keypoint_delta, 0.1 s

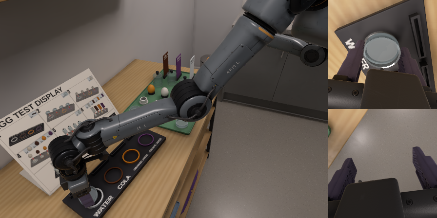R 402 588 1117, 0 100 0, 90 0 44, 94. L -275 624 350, 0 100 0, -43 0 90, 57. Base. Camera 680, -3 63 78, 100 4 0

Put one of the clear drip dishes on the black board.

R500500500 L505502502502500494497500505 B500500500
